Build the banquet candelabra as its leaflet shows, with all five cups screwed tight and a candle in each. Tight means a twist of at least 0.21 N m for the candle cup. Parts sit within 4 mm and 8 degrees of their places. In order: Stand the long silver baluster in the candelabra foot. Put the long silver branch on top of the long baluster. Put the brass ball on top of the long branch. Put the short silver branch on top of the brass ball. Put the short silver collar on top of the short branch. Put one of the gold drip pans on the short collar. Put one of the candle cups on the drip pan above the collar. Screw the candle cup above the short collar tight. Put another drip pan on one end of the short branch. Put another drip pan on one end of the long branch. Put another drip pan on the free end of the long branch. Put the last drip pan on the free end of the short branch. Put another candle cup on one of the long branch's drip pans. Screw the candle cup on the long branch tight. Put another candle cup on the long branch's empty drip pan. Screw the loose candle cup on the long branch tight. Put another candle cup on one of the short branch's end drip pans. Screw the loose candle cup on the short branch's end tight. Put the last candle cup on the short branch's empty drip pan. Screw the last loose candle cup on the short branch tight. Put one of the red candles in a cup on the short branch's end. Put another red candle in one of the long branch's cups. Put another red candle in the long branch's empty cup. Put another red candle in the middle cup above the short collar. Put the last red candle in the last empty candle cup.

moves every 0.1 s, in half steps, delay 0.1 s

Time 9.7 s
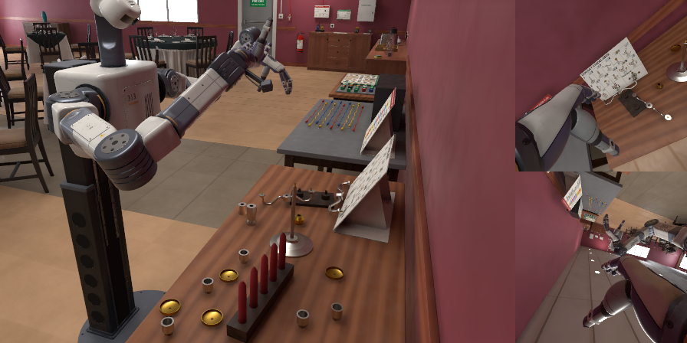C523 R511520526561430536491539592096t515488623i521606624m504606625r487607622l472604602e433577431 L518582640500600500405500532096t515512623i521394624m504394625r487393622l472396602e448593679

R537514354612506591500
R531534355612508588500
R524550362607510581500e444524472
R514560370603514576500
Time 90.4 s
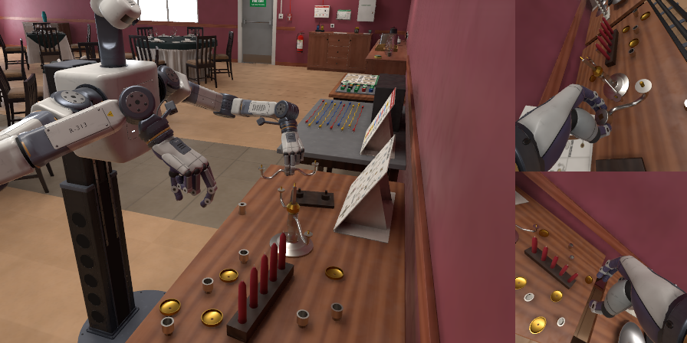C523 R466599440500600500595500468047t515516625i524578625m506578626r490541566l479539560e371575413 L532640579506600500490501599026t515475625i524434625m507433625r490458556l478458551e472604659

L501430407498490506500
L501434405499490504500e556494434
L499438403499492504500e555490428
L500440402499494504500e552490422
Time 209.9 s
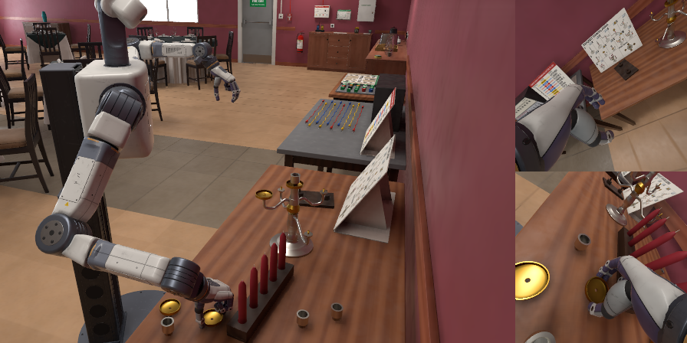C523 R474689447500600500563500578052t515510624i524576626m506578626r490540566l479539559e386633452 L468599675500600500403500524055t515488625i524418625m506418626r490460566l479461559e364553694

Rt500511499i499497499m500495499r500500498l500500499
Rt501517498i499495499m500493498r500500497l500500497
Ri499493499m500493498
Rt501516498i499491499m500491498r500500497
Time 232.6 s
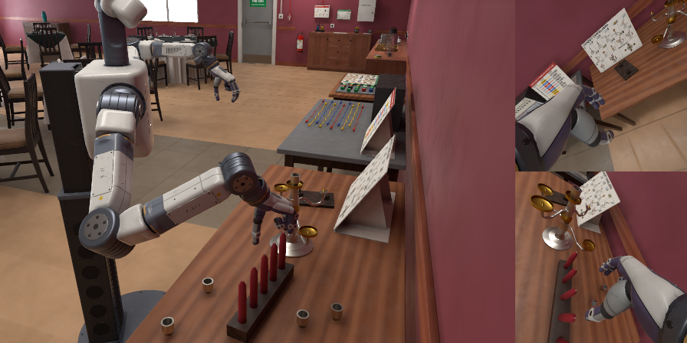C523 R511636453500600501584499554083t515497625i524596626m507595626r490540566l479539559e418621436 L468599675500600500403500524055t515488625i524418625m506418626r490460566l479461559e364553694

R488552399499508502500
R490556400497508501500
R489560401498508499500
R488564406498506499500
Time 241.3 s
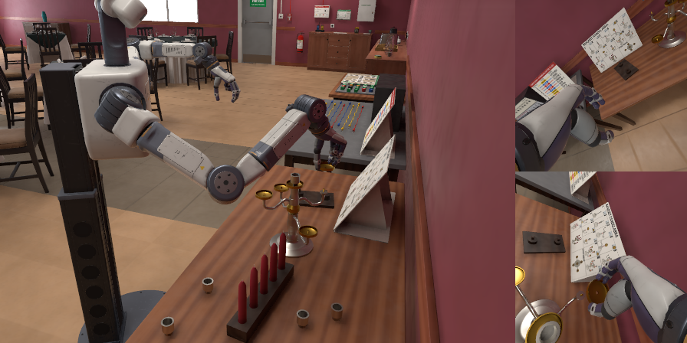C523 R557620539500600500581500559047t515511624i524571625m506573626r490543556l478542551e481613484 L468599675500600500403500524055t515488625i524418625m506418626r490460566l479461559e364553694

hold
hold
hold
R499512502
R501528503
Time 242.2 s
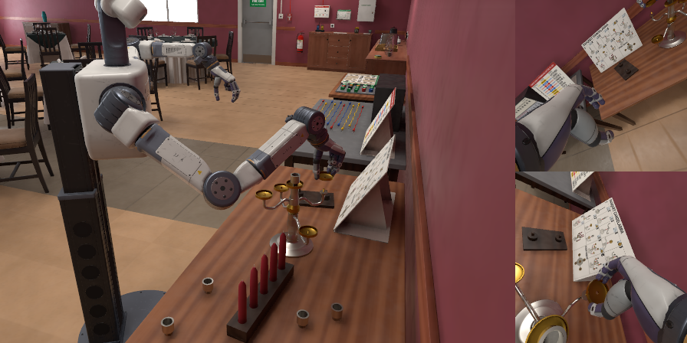C523 R557630540500600500581500559047t515511624i524571625m506573626r490543556l478542551e477619484 L468599675500600500403500524055t515488625i524418625m506418626r490460566l479461559e364553694

R499534502
R500524500
R500516500
R500510500
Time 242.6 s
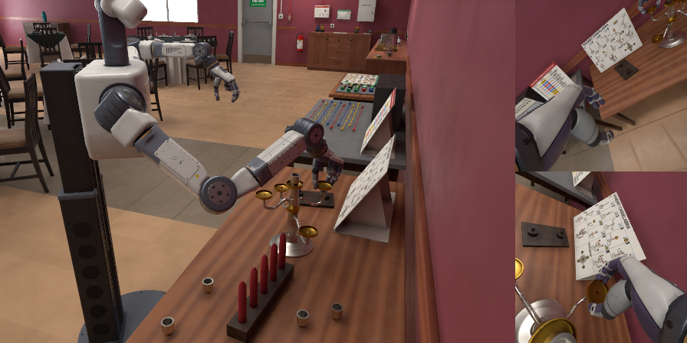C523 R557637540500600500581500559047t515511624i524571625m506573626r490543556l478542551e475621484 L468599675500600500403500524055t515488625i524418625m506418626r490460566l479461559e364553694

hold
R500502500
hold
hold
hold
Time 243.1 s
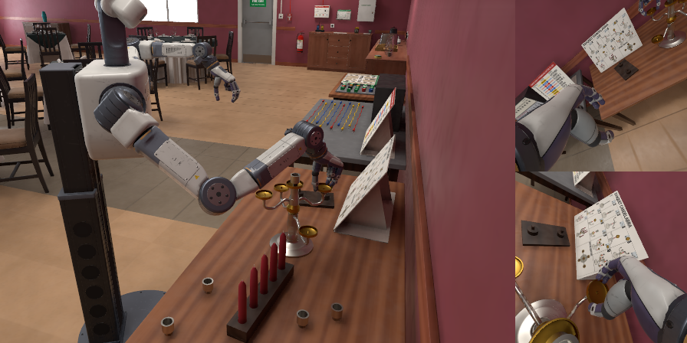C523 R557638540500600500581500559047t515511624i524571625m506573626r490543556l478542551e475621484 L468599675500600500403500524055t515488625i524418625m506418626r490460566l479461559e364553694

R500504500
R500508500
R500510500
R500508500t500512499i499497499m500492498
Rt500504500i500499500m500497500
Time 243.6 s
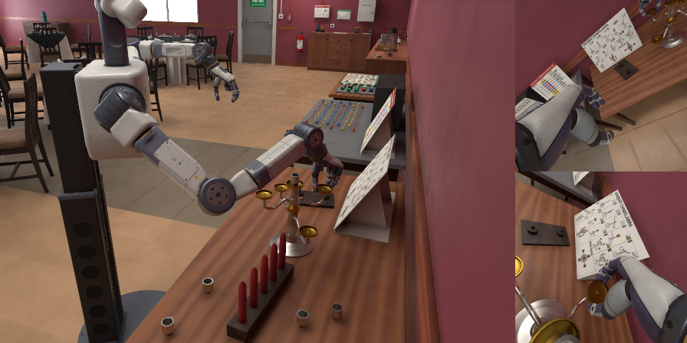C523 R557639540500600500581500559047t515511624i524571625m506573626r490543556l478542551e475622484 L468599675500600500403500524055t515488625i524418625m506418626r490460566l479461559e364553694

Rt500499500i500501500m500501500
Rt500497500i500503500m500503500
Rt500495500i500505500m500505500
Rt500487499i500518500m500519499r500498504l501498503
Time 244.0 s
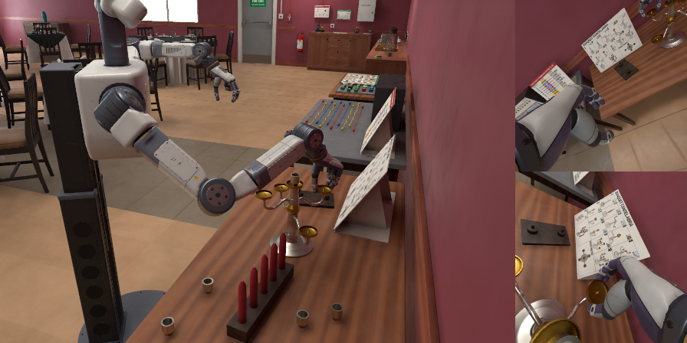C523 R557640540500600500581500559052t515508624i524573625m506575626r490543556l478542551e475622484 L468599675500600500403500524055t515488625i524418625m506418626r490460566l479461559e364553694

Rt500492500m500515499l501497505
Rt500499500r500498507l501498506
Rr500500504
Rr500500502l500500504
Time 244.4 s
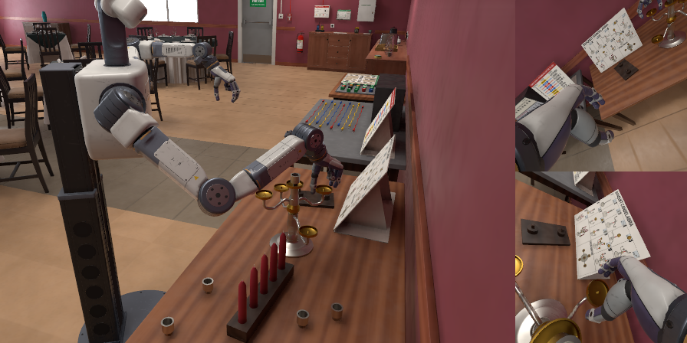C523 R557640540500600500581500559075t514501624i524590625m506591625r490541561l479539556e475622484 L468599675500600500403500524055t515488625i524418625m506418626r490460566l479461559e364553694

Rr500500502l500500502
Rl500500502
Rr500500502
Rr500500502
R500492500
R500478500r500499501
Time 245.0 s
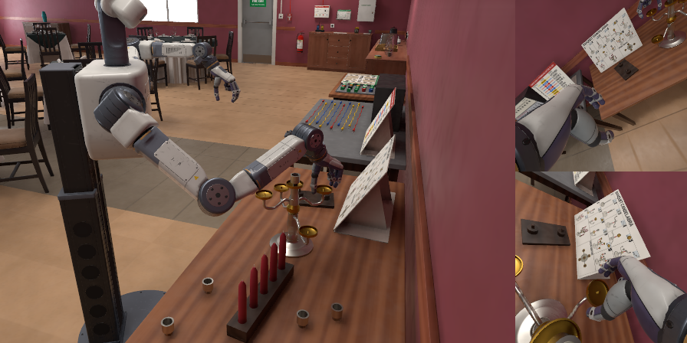C523 R557640540500600500581500559074t514502624i524591625m506591625r490541565l478539559e475622484 L468599675500600500403500524055t515488625i524418625m506418626r490460566l479461559e364553694

R499462494
R497450483
R491450463500498500500
R483460438500496500500
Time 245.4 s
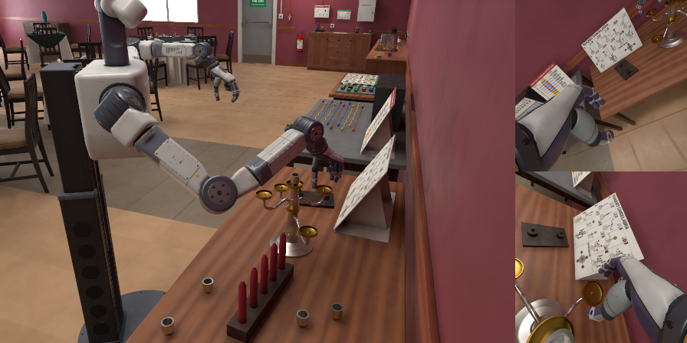C523 R557631538500600500581500559074t514502624i524591625m506591625r490540566l479539559e476619481 L468599675500600500403500524055t515488625i524418625m506418626r490460566l479461559e364553694

R477478415500496500500
R474498399500496500500
R472512390499494502500t501505500i500494500m500495500
R471520387501492503500
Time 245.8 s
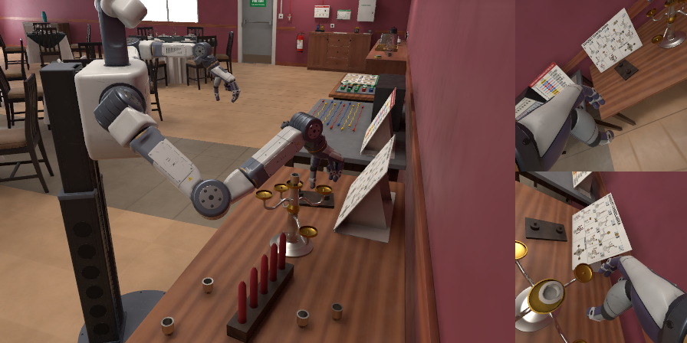C523 R552628520501600500579499561073t514503624i524590625m506591625r490540566l479539559e469619467 L468599675500600500403500524055t515488625i524418625m506418626r490460566l479461559e364553694

R472528390502492501500t500505500i500494500m500495500
R473534393500492500500t500501500i500499500m500499500
R471538392500490500500t500505500i500497500m500498500
R473542393499488502500t500503500i500499500m500497500
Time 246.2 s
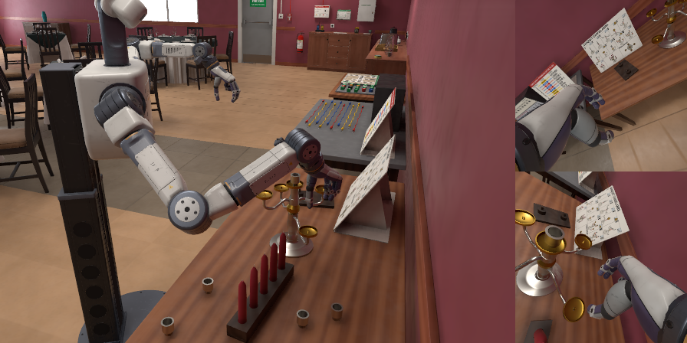C523 R546634497501600500575499566063t515507624i524584625m506586625r490540566l479539559e458619453 L468599675500600500403500524055t515488625i524418625m506418626r490460566l479461559e364553694

R474546394499490502500t500505500i500497500
R474550399500490500500t500501500i500499500m500500501e453502466
R474554401500490500500i500500501m500499500
R474558401500490500500t500499500i500501500
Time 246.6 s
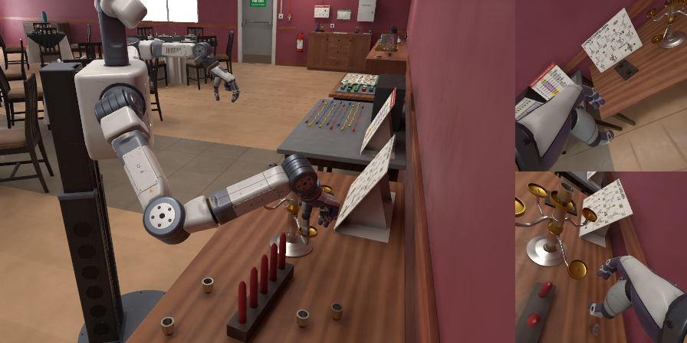C523 R540644475500600500569500572057t515512624i524582625m506584625r490540566l479539559e448619446 L468599675500600500403500524055t515488625i524418625m506418626r490460566l479461559e364553694

R476560402500492500500
R475568407499494502500
R478572414497494501500
R480578422498494499500
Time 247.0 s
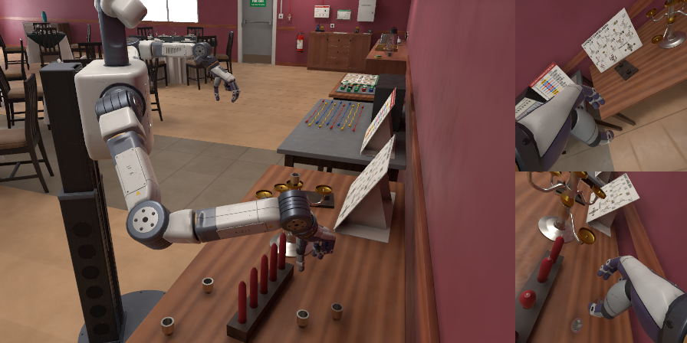C523 R535657455500600500565500576057t515511624i524583625m506583625r490540566l479539559e442619442 L468599675500600500403500524055t515488625i524418625m506418626r490460566l479461559e364553694

R483580438500496500500
R489576459
R494564477497498501500
R499548490
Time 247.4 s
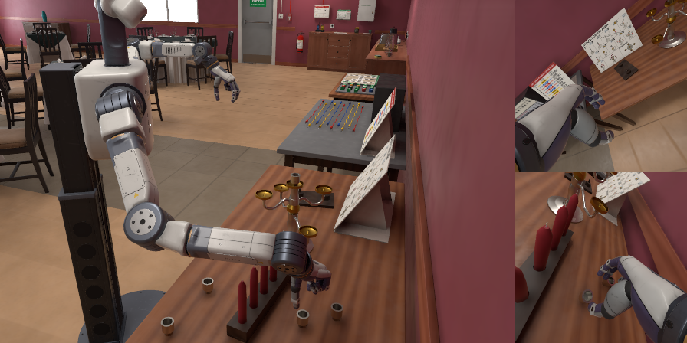C523 R532673443500600501563499577057t515511624i524583625m506583625r490540566l479539559e442621444 L468599675500600500403500524055t515488625i524418625m506418626r490460566l479461559e364553694

R501530498
R500512500500500500500
hold
hold
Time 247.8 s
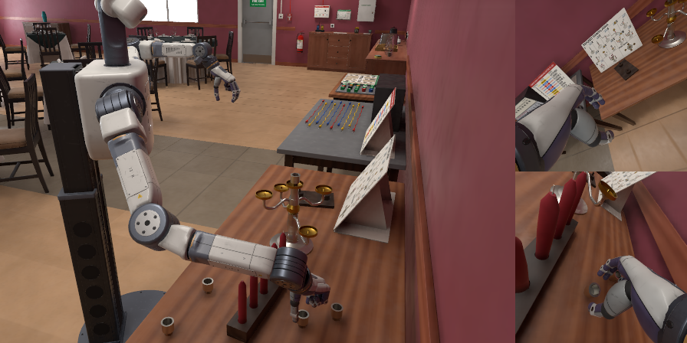C523 R532679442500600500563500578057t515511624i524583625m506583625r490540566l479539559e443622445 L468599675500600500403500524055t515488625i524418625m506418626r490460566l479461559e364553694

hold
R499512502
R499522502
R501526503
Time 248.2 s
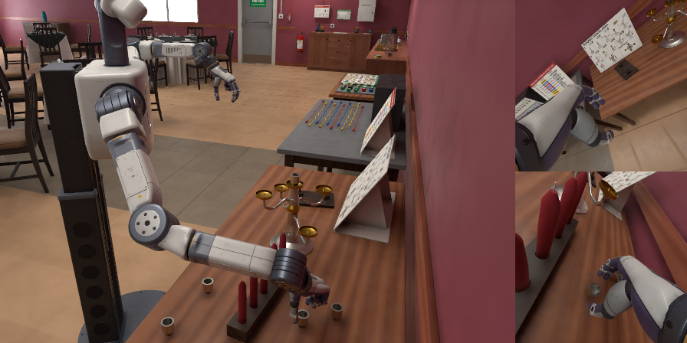C523 R532681443500600500563500578057t515511624i524583625m506583625r490540566l479539559e443622446 L468599675500600500403500524055t515488625i524418625m506418626r490460566l479461559e364553694

R502522501
R500514500
hold
hold
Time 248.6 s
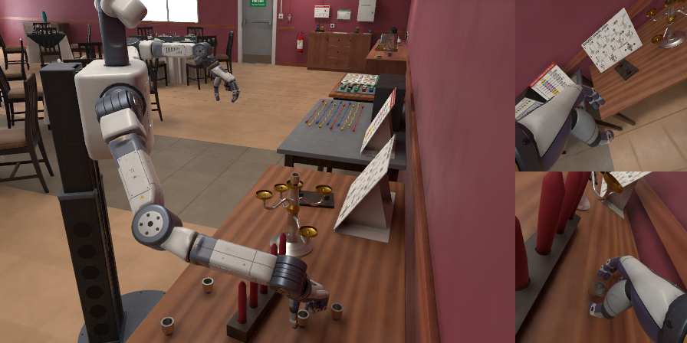C523 R532684443500600500563500578057t515511624i524583625m506583625r490540566l479539559e444623447 L468599675500600500403500524055t515488625i524418625m506418626r490460566l479461559e364553694

Rt500505500i500495500m500495500
R501500498
R501502498t500505500i500495500m500495500
Rt500504500i500495500m500495500
Rt500504500i500495500m500495500
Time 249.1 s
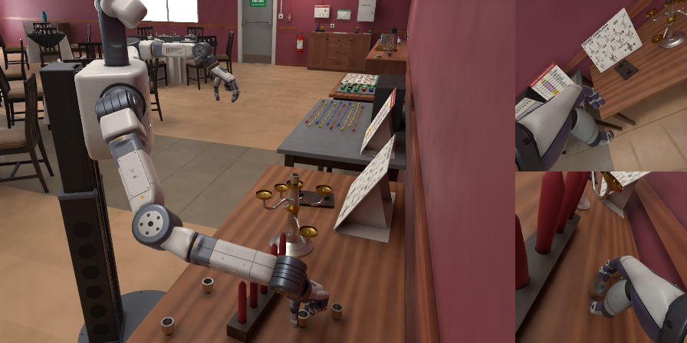C523 R532684442500600500563500578046t515516624i524577625m506577625r490540566l479539559e444623447 L468599675500600500403500524055t515488625i524418625m506418626r490460566l479461559e364553694

Rt500504500i500495500m500496500
Rt500504500i500495500m500496500
Rt500504500i500495500m500496500
Rt500504500i500495500m500496500
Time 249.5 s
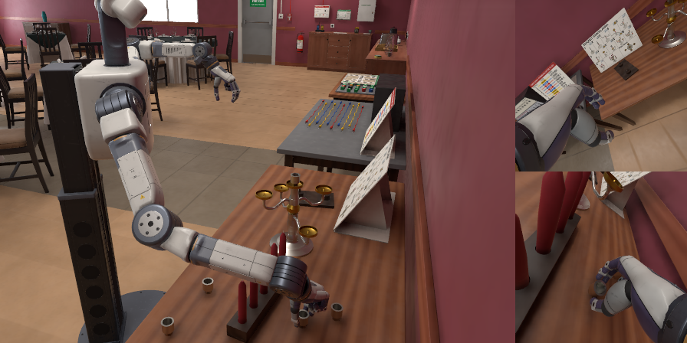C523 R532684442500600500563500578035t515521624i524570625m506571625r490540566l479539559e444623447 L468599675500600500403500524055t515488625i524418625m506418626r490460566l479461559e364553694

Rt500504500i500495500m500496500
Rt500504500i500495500m500496500
Rt500504500i500495500m500496500
Rt500504500i499500500m500496500
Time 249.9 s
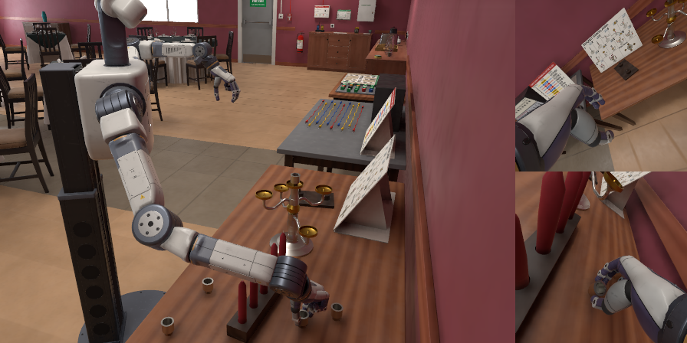C523 R532684443500600500563500578026t515525625i524565626m506566625r490540566l479539559e444623447 L468599675500600500403500524055t515488625i524418625m506418626r490460566l479461559e364553694

Rt499500500i500501500m500496500
Rm500496500
R500500500t500505499i500496499m500499499
Rt501513497i499493498m500497498r500500498l500500498
Rr500500497l501500497
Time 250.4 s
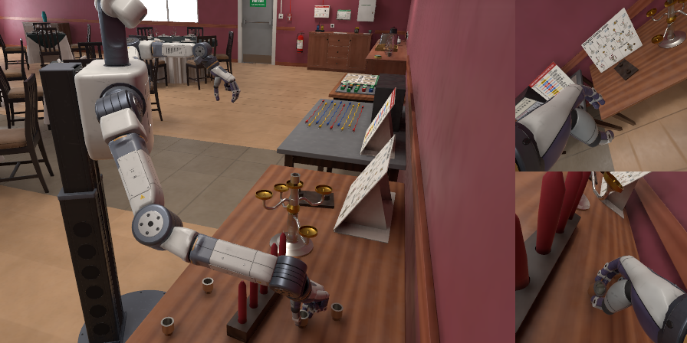C523 R532684443500600500563500578025t515525625i524565625m506564625r490540566l479539559e444623447 L468599675500600500403500524055t515488625i524418625m506418626r490460566l479461559e364553694

Rt501512497m500496499
Rt501512497m500495498r500500497l501501497
R500494500i499494498r500500497
R500486500l500500498
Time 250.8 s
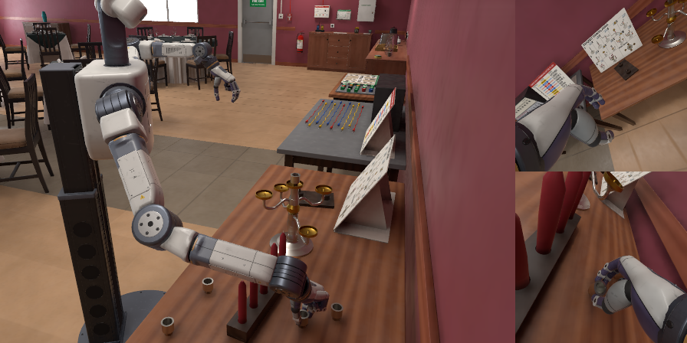C523 R532684443500600500563500578023t515527624i524565625m506564625r491540562l479540556e444623447 L468599675500600500403500524055t515488625i524418625m506418626r490460566l479461559e364553694

R500476500t501512497i499493498r500500497l500500498
R500472500
R500476500t502514497m500494498r500501497l500501498
R499488502t502516496i499492498l500501498
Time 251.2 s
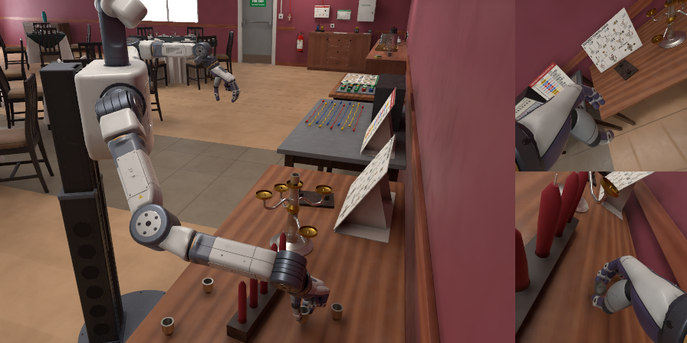C523 R532679442500600500563500578023t515527624i524565625m506564625r491540559l479540553e443622445 L468599675500600500403500524055t515488625i524418625m506418626r490460566l479461559e364553694

Rt502517495i499491498m500493497r499501498
R500500500r499501499l500501499
Rl500501499
R500498500
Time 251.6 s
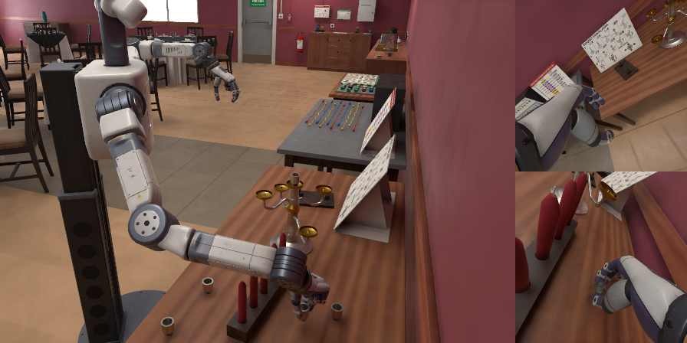C523 R532679443500600500563500578022t515528624i525565625m506564625r490541557l478542551e443622445 L468599675500600500403500524055t515488625i524418625m506418626r490460566l479461559e364553694

R501484503500498500500r500502499
R501468506500494500500
R502452511500490500500
R503438521500486500500
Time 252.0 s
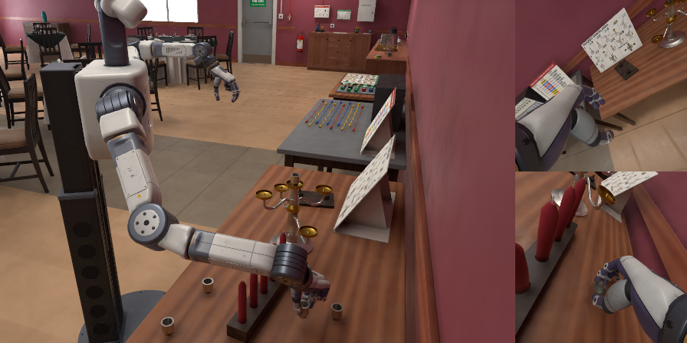C523 R532674443500600500561500580022t515528624i525565625m506564625r490543556l478542551e443620444 L468599675500600500403500524055t515488625i524418625m506418626r490460566l479461559e364553694

R506428538500478500500
R507424550500470500500
R508428556500466500500
R509438559502464501500
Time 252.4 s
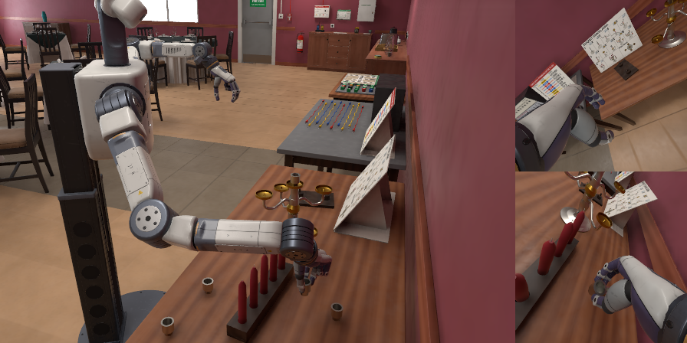C523 R534660452500600500546500589022t515528624i525565625m506564625r490543556l478542551e447617443 L468599675500600500403500524055t515488625i524418625m506418626r490460566l479461559e364553694

R508448556502462501500
R508454553500462500500
R508456553500464500500
R508458556502464501500
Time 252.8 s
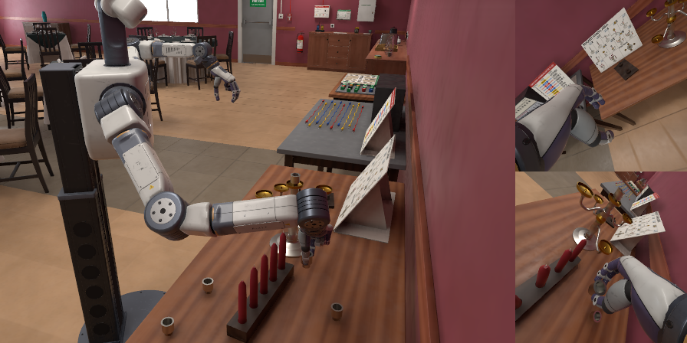C523 R535649463501600500520500598022t515528624i525565625m506564625r490543556l478542551e456613447 L468599675500600500403500524055t515488625i524418625m506418626r490460566l479461559e364553694

R510458562502462501500
R511460567500462500500
R512460575500464500500e546472525
R512460583500468500500t502516496i497490497e544464520
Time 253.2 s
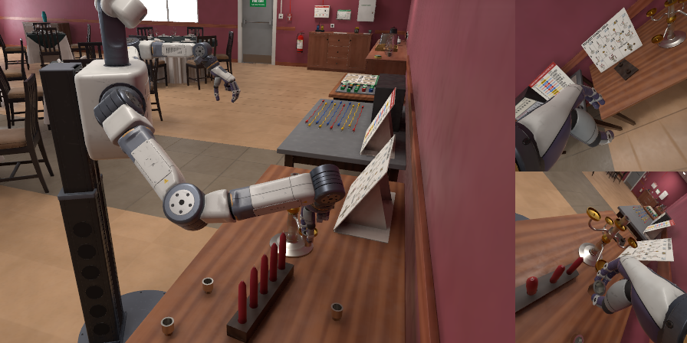C523 R537640477501600500493500600022t516528624i525565625m506564625r490543556l478542551e466609453 L468599675500600500403500524055t515488625i524418625m506418626r490460566l479461559e364553694

R513466578500474500500e539470524
R510478572502480501500e533480527
R508494556502488501500e522484517
R507508540500492500500
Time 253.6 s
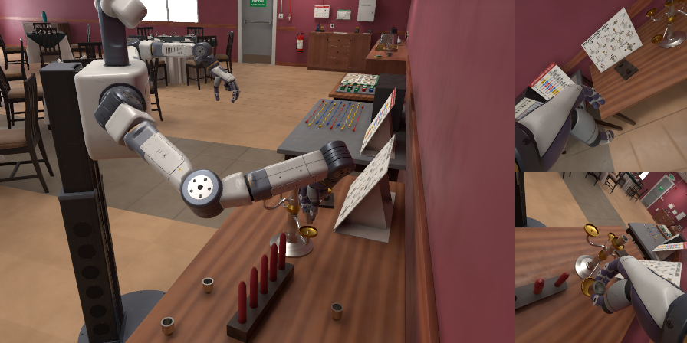C523 R540634492500600500475500597022t516528624i524565625m506564624r490543556l478542551e473604458 L468599675500600500403500524055t515488625i524418625m506418626r490460566l479461559e364553694

R503518521500496500500
R500522507
R500516500
hold
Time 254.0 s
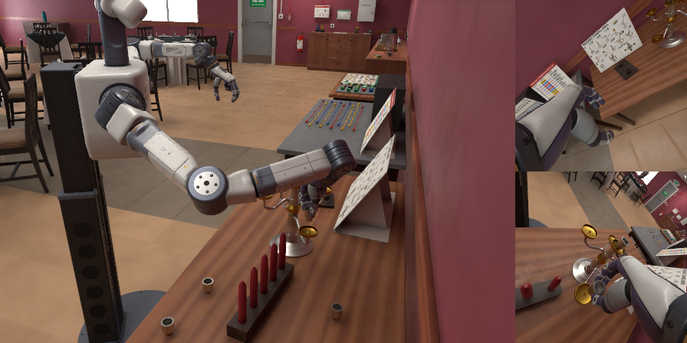C523 R540638496500600500473500596022t516528624i524565625m506564624r490543556l478542551e473605459 L468599675500600500403500524055t515488625i524418625m506418626r490460566l479461559e364553694

hold
hold
R501508503500498500500
R502520504
R502528504
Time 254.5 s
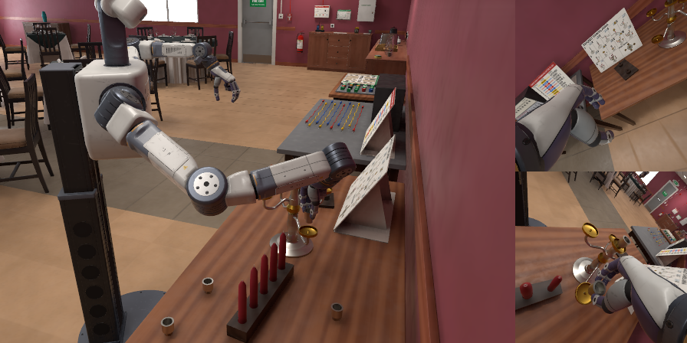C523 R540640497500600500472500596022t516528624i524565625m506564624r490543556l478542551e474606460 L468599675500600500403500524055t515488625i524418625m506418626r490460566l479461559e364553694

R502530501
R500526500
R500518500
R500512500
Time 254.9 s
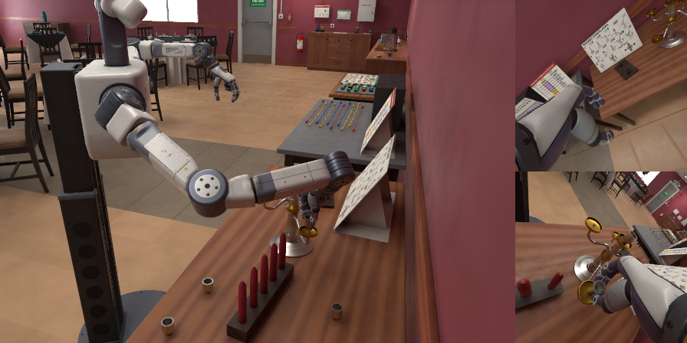C523 R541645497500600500472500596022t516528624i524565625m506564624r490543556l478542551e473608461 L468599675500600500403500524055t515488625i524418625m506418626r490460566l479461559e364553694

R500510500
R500512500
R500514500
hold
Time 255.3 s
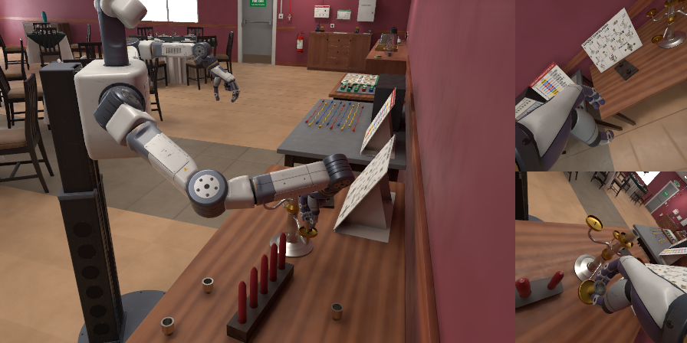C523 R541646497500600500472500596022t516528624i524565625m506564624r490543556l478542551e473608461 L468599675500600500403500524055t515488625i524418625m506418626r490460566l479461559e364553694

hold
R498508499t500516495i499490497m500494498
R498504499
R501504498
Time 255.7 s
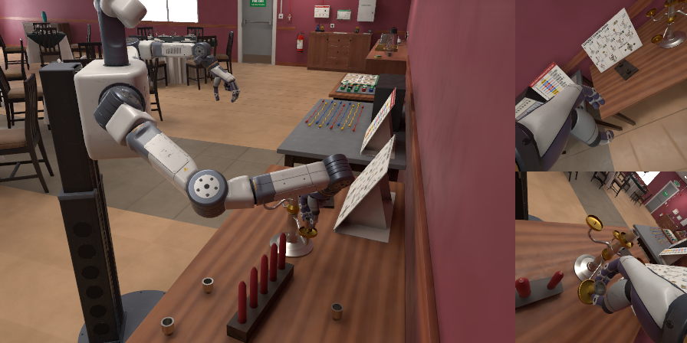C523 R541646497500600500472500596022t516528624i524565625m506564624r490543556l478542551e473608461 L468599675500600500403500524055t515488625i524418625m506418626r490460566l479461559e364553694

R504504498
R503504499
R501504503
R498504503
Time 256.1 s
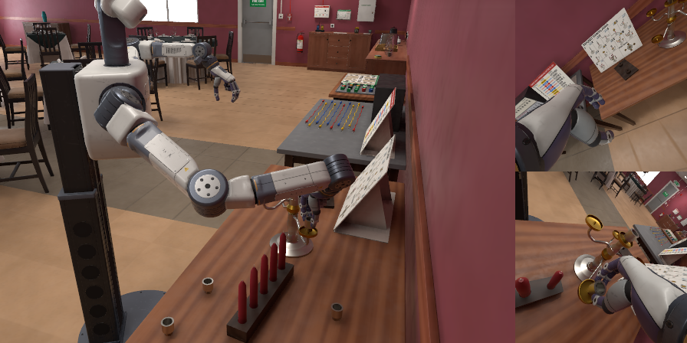C523 R541646497500600500472500596022t515528624i524564625m506564624r490543556l478542551e473608461 L468599675500600500403500524055t515488625i524418625m506418626r490460566l479461559e364553694

R496504502
R496504499
R497504498
R498504496t503516495m500494498
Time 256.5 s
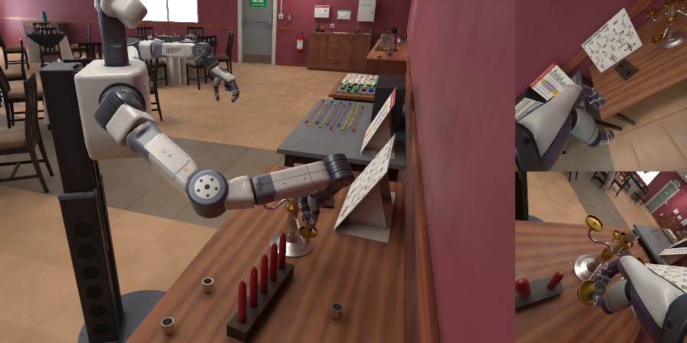C523 R540646498500600500472500596022t514528624i524564625m506564624r490543556l478542551e473608461 L468599675500600500403500524055t515488625i524418625m506418626r490460566l479461559e364553694

R499504494
R501504496
R502504497
R504504498
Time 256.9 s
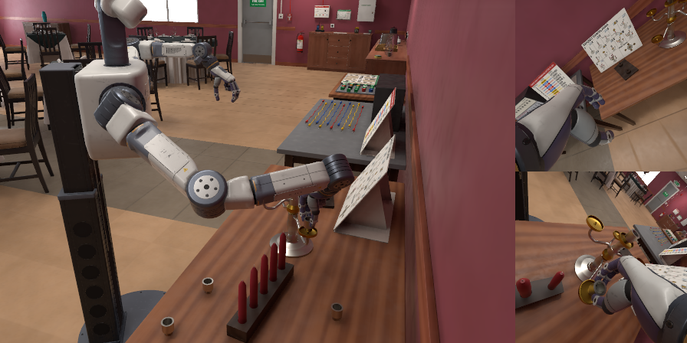C523 R541646497500600500472500596022t515528624i524565625m506564624r490543556l478542551e473608461 L468599675500600500403500524055t515488625i524418625m506418626r490460566l479461559e364553694

R503504499
R500506500
R497508501
R498510499
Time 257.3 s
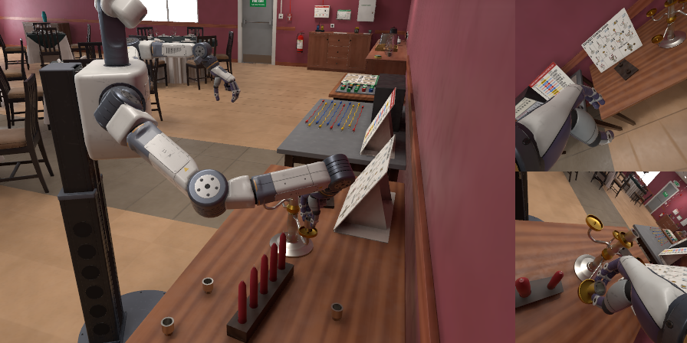C523 R541646497500600500472500596022t515528624i524565625m506564625r490543556l478542551e473608461 L468599675500600500403500524055t515488625i524418625m506418626r490460566l479461559e364553694

R498512499
hold
hold
hold
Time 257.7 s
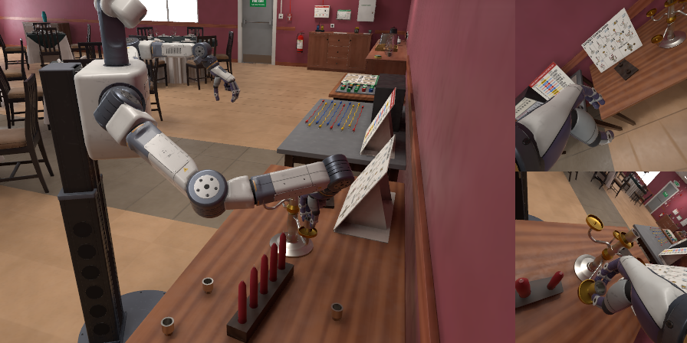C523 R541646497501600500472500596022t515528624i524564625m506564625r490543556l478542551e473608461 L468599675500600500403500524055t515488625i524418625m506418626r490460566l479461559e364553694

R499500497
R499488497
R500472500
R500458500
